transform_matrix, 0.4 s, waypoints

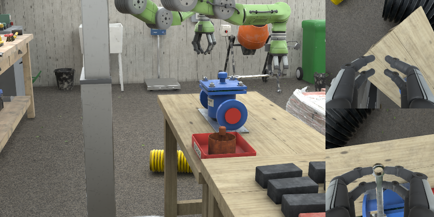R 619 0 966, -1 -6 -100, -11 -99 6, 18, tips 18 -19 130, 18 15 129, -18 11 131, -18 -15 129. L 410 421 1018, 0 0 -100, 74 -67 0, 22, tips 18 19 147, 18 -19 147, -18 -19 146, -18 19 146. Base. Camera -92 -1684 1315, 13 96 -26, 99 -14 -1
right matrix: 0.994 -0.111 -0.006 0.619 -0.112 -0.992 -0.057 0.000 0.001 0.058 -0.998 0.966; gripper: 0.018; thumb: 0.018 -0.019 0.130; index: 0.018 0.015 0.129; middle: -0.018 0.011 0.131; ring: -0.018 -0.015 0.129
left matrix: 0.672 0.741 0.001 0.410 0.741 -0.672 -0.001 0.421 0.000 0.001 -1.000 1.018; gripper: 0.022; thumb: 0.018 0.019 0.147; index: 0.018 -0.019 0.147; middle: -0.018 -0.019 0.146; ring: -0.018 0.019 0.146
base: 0.000 0.000 0.000

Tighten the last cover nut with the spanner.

right matrix: 0.982 -0.190 -0.019 0.609 -0.191 -0.980 -0.062 -0.015 -0.007 0.064 -0.998 0.965; gripper: 0.003; thumb: 0.018 -0.002 0.120; index: 0.018 -0.009 0.112; middle: -0.019 -0.011 0.112; ring: -0.018 0.010 0.113
left matrix: 0.672 0.741 0.002 0.408 0.741 -0.672 0.000 0.420 0.001 0.002 -1.000 1.019; gripper: 0.021; thumb: 0.019 0.018 0.147; index: 0.018 -0.019 0.146; middle: -0.018 -0.019 0.147; ring: -0.018 0.019 0.147
